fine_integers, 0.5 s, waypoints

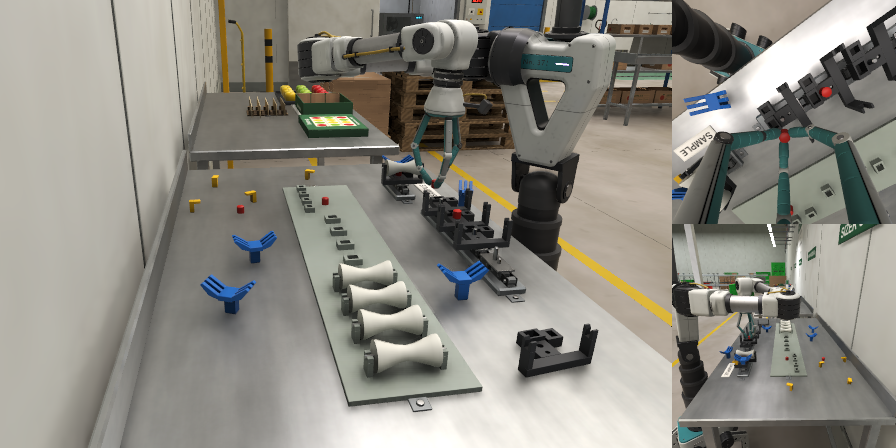R 322 -101 96, 2 -3 -100, 99 -14 2, 12, tips 0 -12 199, 12 7 199, -10 6 200. Base. Camera 1278 548 438, -66 -66 -37, -71 70 2
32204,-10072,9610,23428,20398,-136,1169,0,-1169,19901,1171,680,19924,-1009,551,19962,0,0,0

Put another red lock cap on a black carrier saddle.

31296,-8609,8413,22768,21267,-157,0,0,-392,19681,171,63,19509,9,26,19613,11,-3,2
